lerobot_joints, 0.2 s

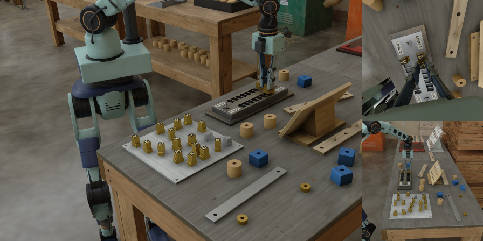R joints -49 53 16 71 -15 58 -44, 355 525 73, 0 0 -100, 93 36 0, 19. Torso joints 400. Base. Camera 1637 -174 704, -85 24 -47, 31 95 -7
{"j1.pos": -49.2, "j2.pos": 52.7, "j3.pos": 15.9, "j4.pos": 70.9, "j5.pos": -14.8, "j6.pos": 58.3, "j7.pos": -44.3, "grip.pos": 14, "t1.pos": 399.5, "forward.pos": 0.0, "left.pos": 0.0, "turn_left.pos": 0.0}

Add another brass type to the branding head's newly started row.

{"j1.pos": -49.2, "j2.pos": 52.9, "j3.pos": 15.9, "j4.pos": 71.0, "j5.pos": -14.8, "j6.pos": 57.9, "j7.pos": -44.3, "grip.pos": 8, "t1.pos": 399.6, "forward.pos": 0.0, "left.pos": 0.1, "turn_left.pos": 0.0}
